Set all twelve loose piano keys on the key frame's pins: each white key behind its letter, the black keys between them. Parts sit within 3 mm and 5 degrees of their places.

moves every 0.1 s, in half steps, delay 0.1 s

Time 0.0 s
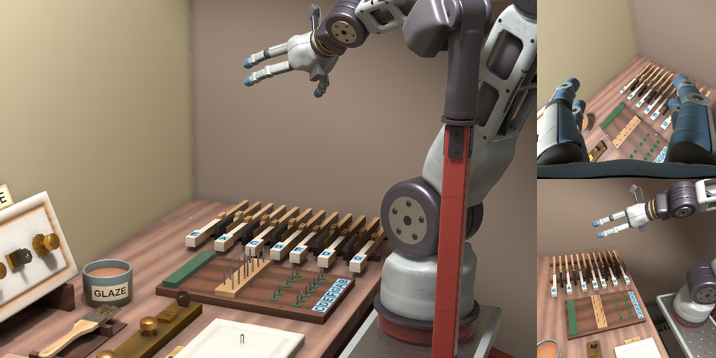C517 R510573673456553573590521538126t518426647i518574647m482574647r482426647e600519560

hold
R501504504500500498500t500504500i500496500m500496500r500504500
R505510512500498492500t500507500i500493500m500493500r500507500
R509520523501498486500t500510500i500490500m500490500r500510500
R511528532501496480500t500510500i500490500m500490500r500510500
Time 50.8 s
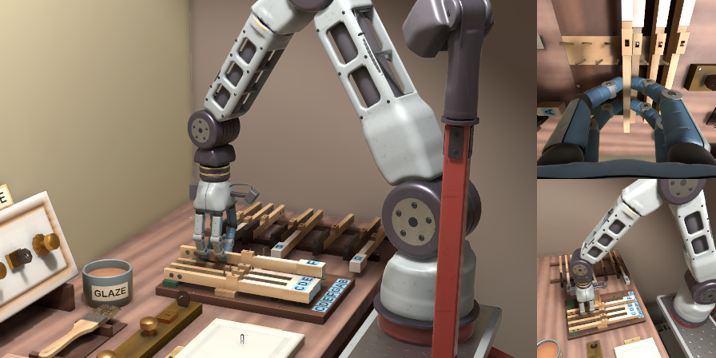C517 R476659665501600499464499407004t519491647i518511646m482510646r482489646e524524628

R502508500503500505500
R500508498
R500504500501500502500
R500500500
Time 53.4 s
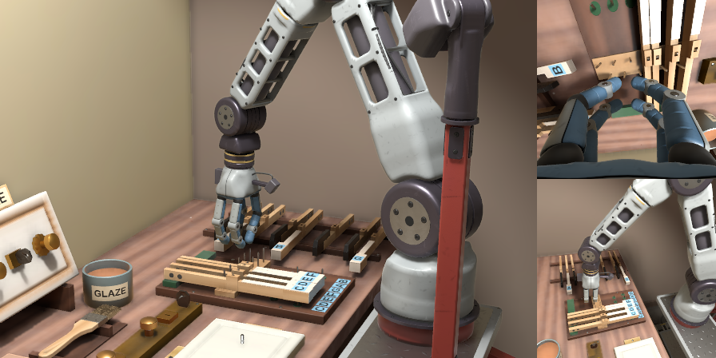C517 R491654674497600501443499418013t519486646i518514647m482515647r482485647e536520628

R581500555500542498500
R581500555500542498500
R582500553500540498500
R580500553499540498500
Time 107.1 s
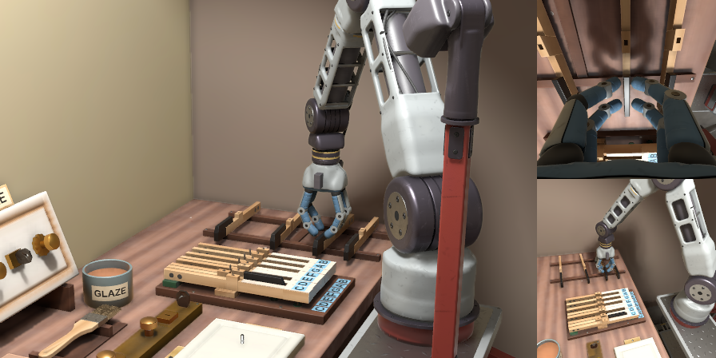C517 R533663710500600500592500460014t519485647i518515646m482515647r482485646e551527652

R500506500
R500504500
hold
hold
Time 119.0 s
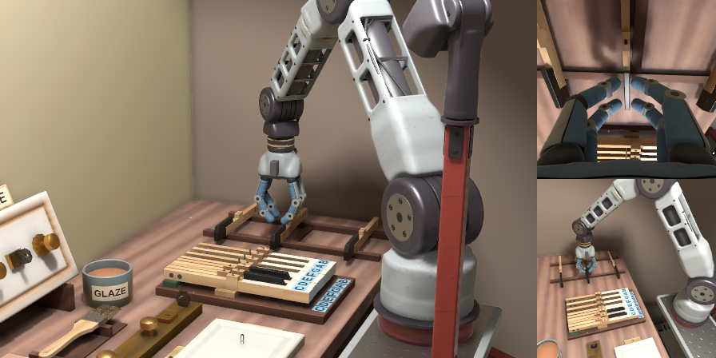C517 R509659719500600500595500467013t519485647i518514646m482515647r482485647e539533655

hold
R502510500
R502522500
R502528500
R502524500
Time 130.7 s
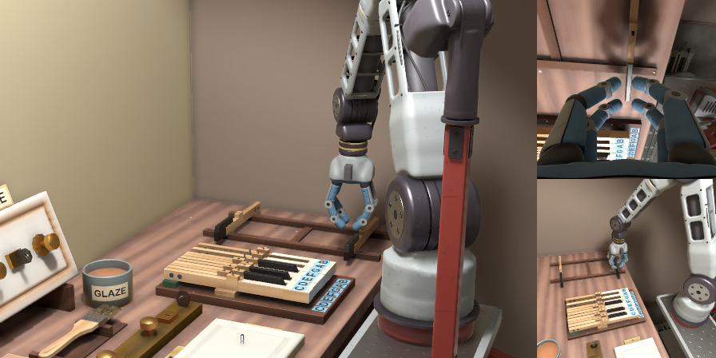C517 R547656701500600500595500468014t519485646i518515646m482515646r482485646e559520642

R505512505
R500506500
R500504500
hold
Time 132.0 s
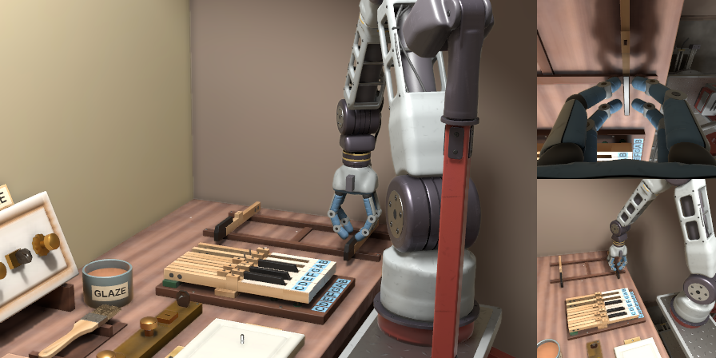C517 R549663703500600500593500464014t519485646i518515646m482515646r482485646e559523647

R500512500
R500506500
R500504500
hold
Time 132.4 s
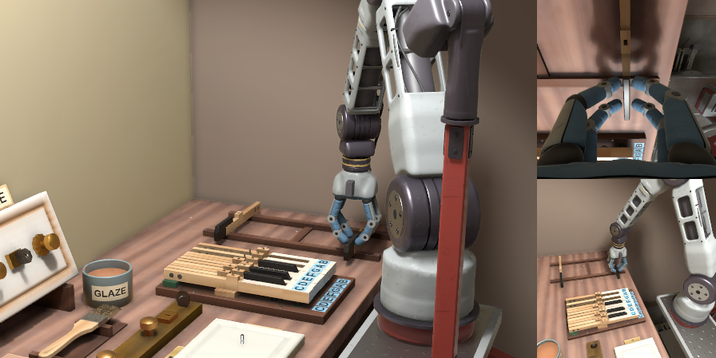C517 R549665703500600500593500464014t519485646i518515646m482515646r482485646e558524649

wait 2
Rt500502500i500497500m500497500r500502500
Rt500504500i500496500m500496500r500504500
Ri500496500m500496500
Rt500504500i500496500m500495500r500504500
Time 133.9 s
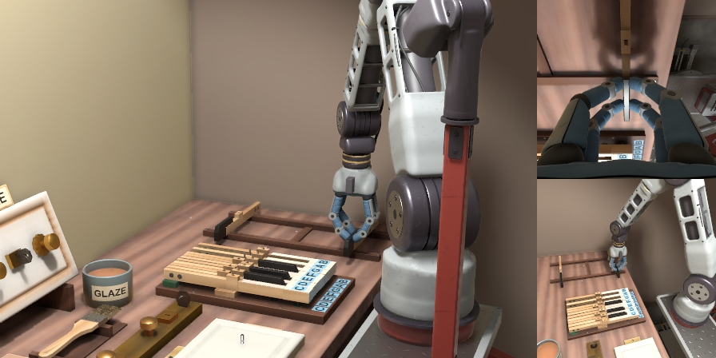C517 R549662703500600500593500464003t519490646i518510646m482509646r482490646e559524648

R488444489502488500500
R478446480500478500500
R470454472500470500500
R465468468500462500500
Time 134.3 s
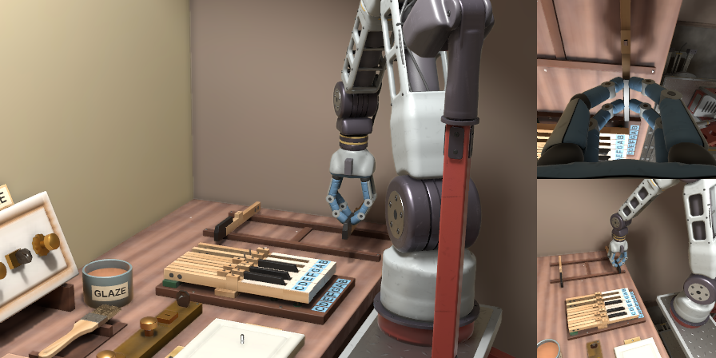C517 R545650700500600500597500477003t519490646i518510646m482509646r482490646e559518636

R463478466500460500500
R461488466500460500500
R462496464500460500500
R464498464500460500500
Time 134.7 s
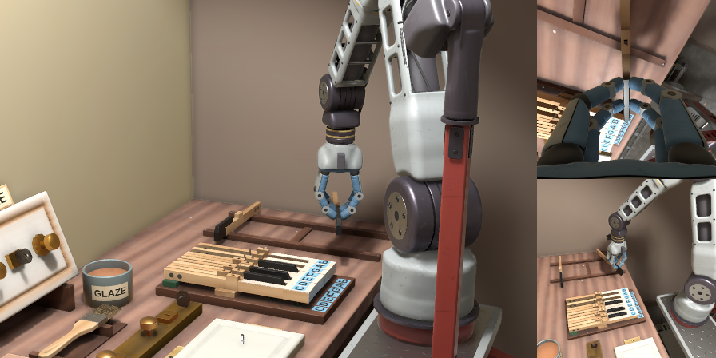C517 R538647693500600500600500501003t519490646i518510646m482509646r482490646e557516631

R463500466500460500500
R461500466500460500500
R461500466500458500500
R461500466501458502500
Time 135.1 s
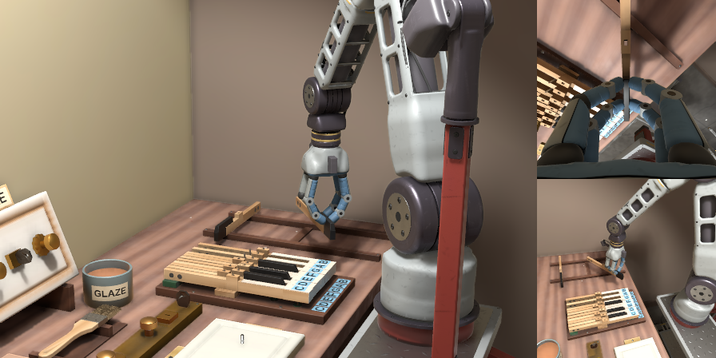C517 R530647686501600500595499530003t519490646i518510646m482509646r482490646e555515627

R464500464500460502500
R464500464500460500500
R461500466500460500500
R461500466500460502500
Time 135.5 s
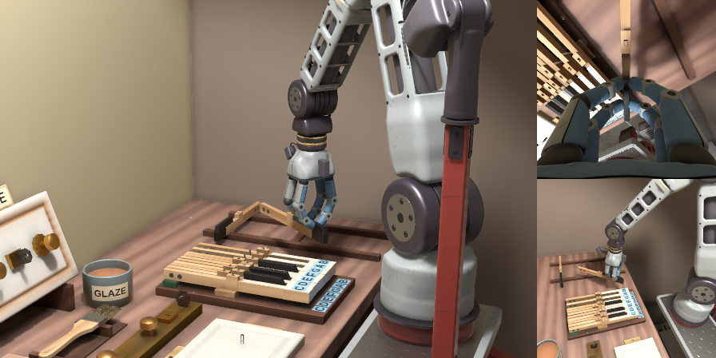C517 R522647679500600501583499556003t519490646i518510646m482509646r482490646e553514623

R461500466500460502500
R462500464500460500500
R462502464500460500500
R463504466500460502500
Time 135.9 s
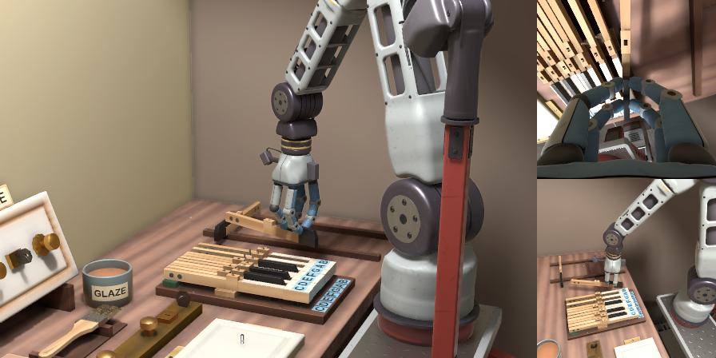C517 R514647672500600501564499577003t519490646i518510646m482509646r482490646e550513620

R465506467500460502500
R468508469500466502500
R473510475500474500500
R483510485500482500500
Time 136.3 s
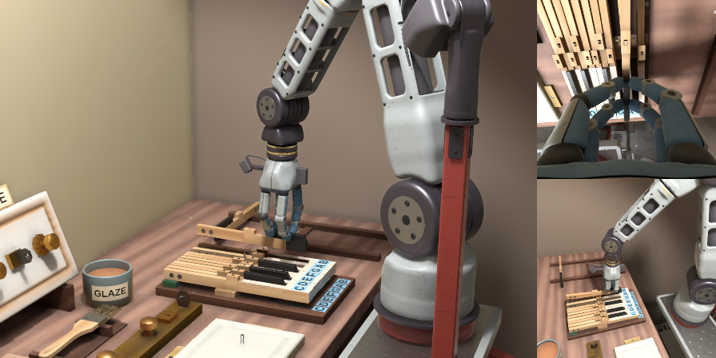C517 R507649665499600500542500591003t519490646i518510646m482509646r482490646e548513618

R491510494
R498506500500498502500
R500504500
R502502500
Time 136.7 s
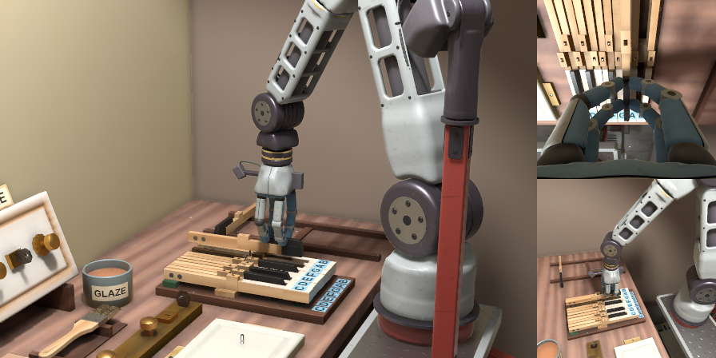C517 R506651664499600500536500593003t519490646i518510646m482509646r482490646e546514619

R500502500
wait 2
R500502500
R502506500
R502510500
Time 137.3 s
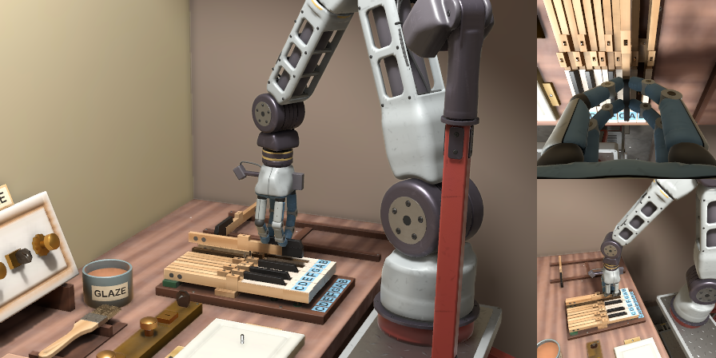C517 R506651664499600500536500593003t519490646i518510646m482509646r482490646e546514619

R502508500
R500508500
R500508500
R500510500
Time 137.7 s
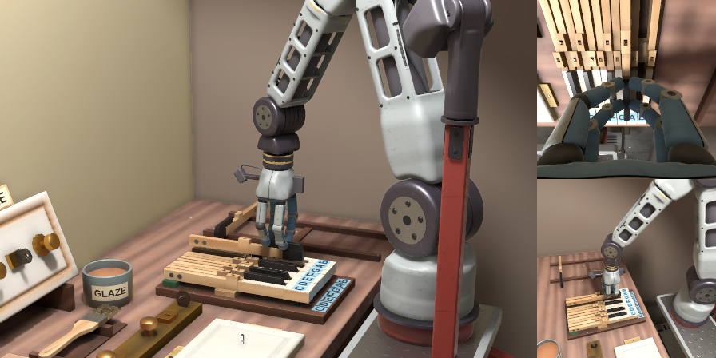C517 R506653664499600500536500593003t519490646i518510646m482509646r482490646e544515621

R500510500
R500512500
R500512500
R500512500
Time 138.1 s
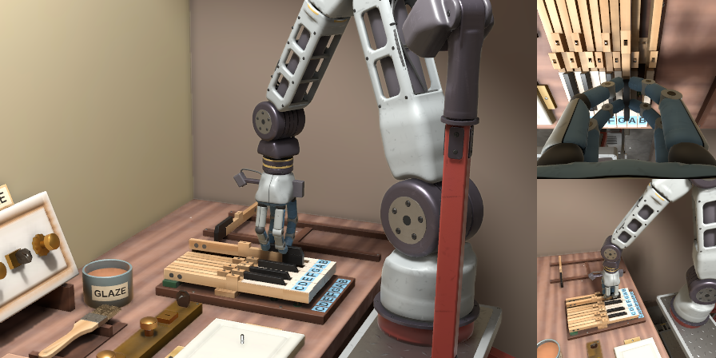C517 R506655664499600500536500593003t519490646i518510646m482509646r482490646e543515622

R500512500500500498500
R500512500
R498512500
R500512500
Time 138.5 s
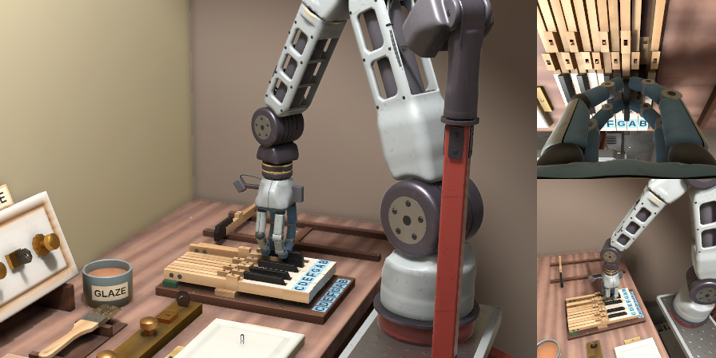C517 R506658664500600500536500593003t519490646i518510646m482509646r482490646e541517624

R500512500498500500500
R500508500
hold
hold
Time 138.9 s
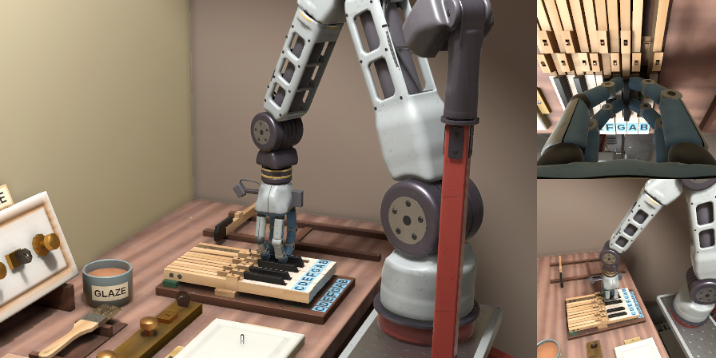C517 R506660664501600499536500593003t519490646i518510646m482509646r482490646e540517626

Rt500514493i500480489m500481490r500520490
Rt500506497i500491496m500492496r500509496
Rt500499500i500500501m500500501r500500501
Ri500501500m500501500r500499500
Rt500499500
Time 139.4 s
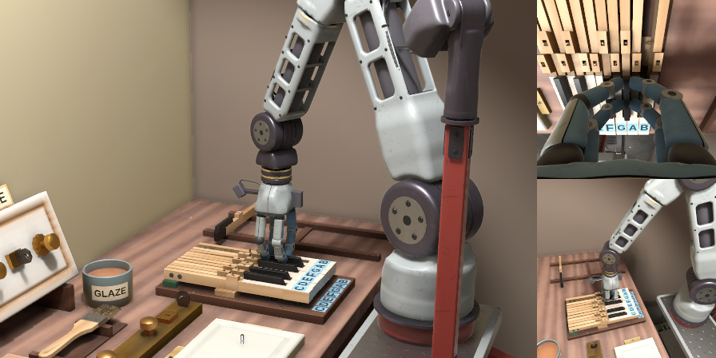C517 R506660664500600499536500593006t519489646i518511647m482511647r482489646e540517626

Ri500500499m500500499r500499499
Rt500499499i500501499m500501499r500499499
Rt500499500
Rt500499500
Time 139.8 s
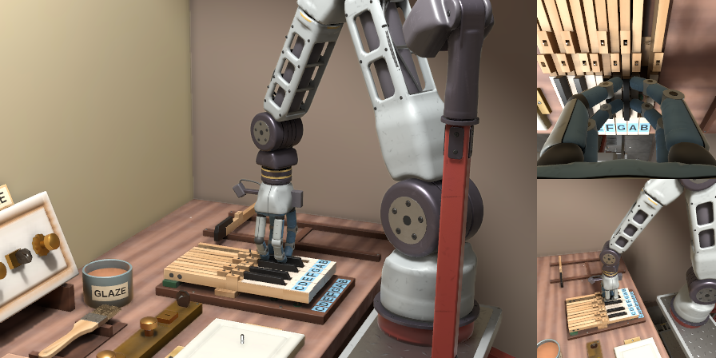C517 R506660664500600499536500593009t519488646i518513646m482512646r482487645e540517626

Ri500501500m500502500r500499500
Rt500499501i500502501m500502501r500499501
Rt500498501r500498501
hold
Rm500501500
R500498500
R500492500
R499484504500502498500
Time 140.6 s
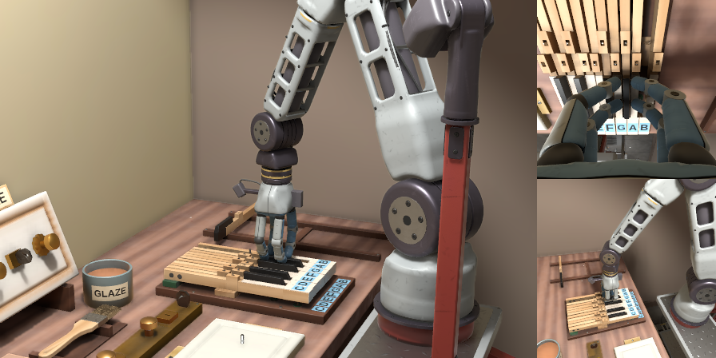C517 R506660664500600499536500593013t519485647i518514646m482515646r482486646e540517626

R495478513500508500500
R489476526500516500500
R483478543500528500500
R478484554500536500500
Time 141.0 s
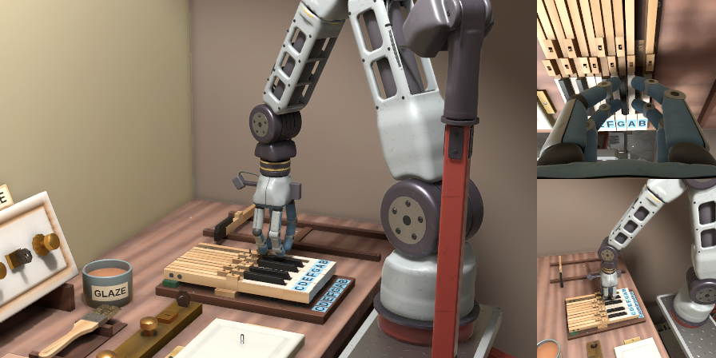C517 R505656666500600499542500591013t519485647i518514646m482515646r482485646e542516624

R477490560500540500500
R475496560500540500500
R475500560500540500500
R474500562502542500500
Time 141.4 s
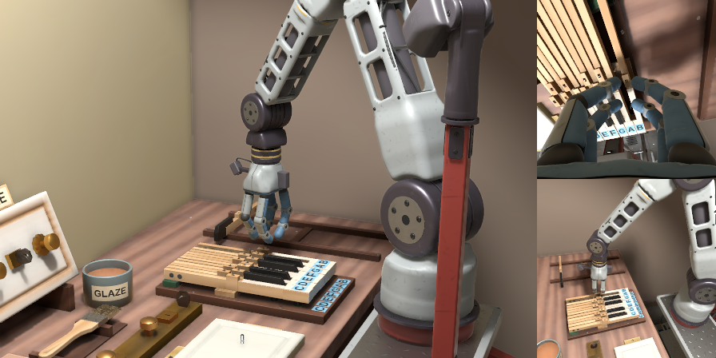C517 R500654678501600499564500577013t519485647i518514646m482515646r482485646e539519630

R476500562502542500500
R474500562502540500500
R477500560500540500500
R475500560500540500500
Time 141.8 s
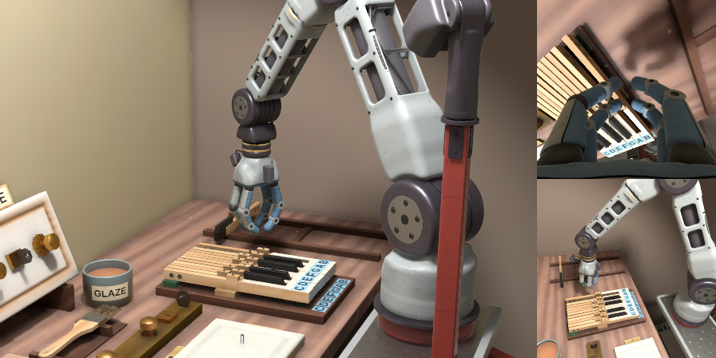C517 R495654690500600499583500555013t519485647i518514646m482515646r482485646e536523637

R474500562500540500500
R474500562502540500500
R476500562502542500500
R477500560502542500500
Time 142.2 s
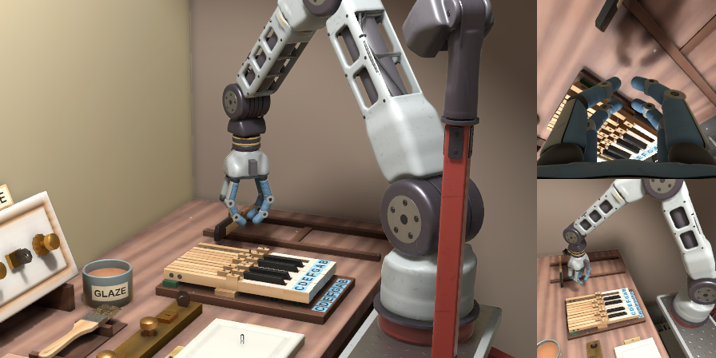C517 R490654703500600499596500529013t519485647i518514646m482515646r482485646e532529645

R475500560500540500500
R474500562500540500500
R474502562500540500500
R477506560502540500500
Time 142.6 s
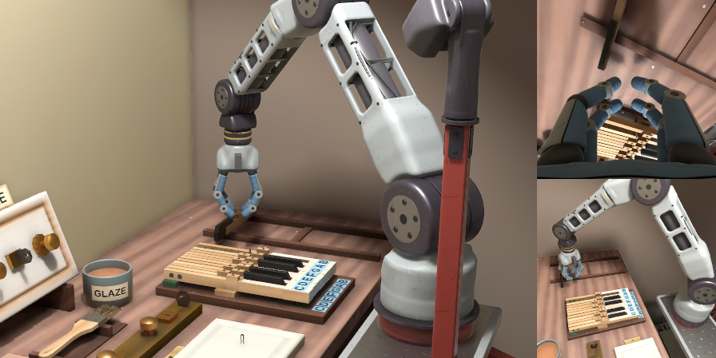C517 R485654715500600499600500500013t519485647i518514646m482515646r482485646e529535652

R475510560502540500500
R478512556500538500500
R482514547500530500500
R487516534502522500500
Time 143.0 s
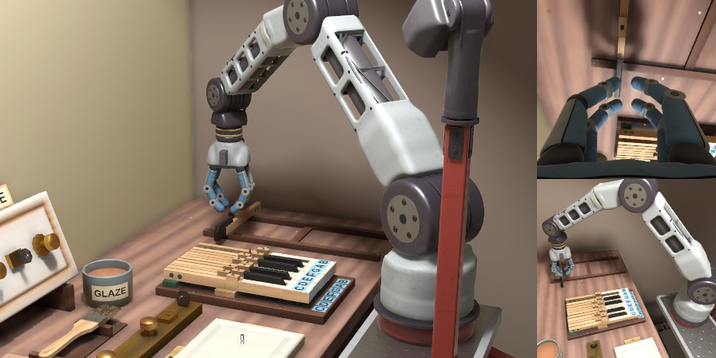C517 R480655727500600500596500472013t519485647i518514646m482515646r482485646e525543660

R492514516502512500500
R497512505
hold
R500504500
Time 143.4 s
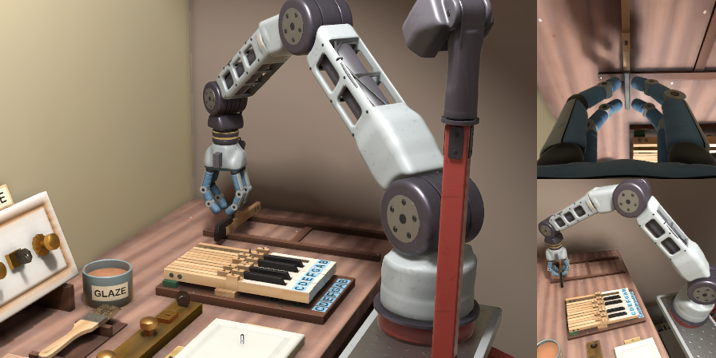C517 R479658732500600500593500463013t519485647i518514646m482515646r482485646e523548663

hold
R500502500
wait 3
R500512498
R502522499
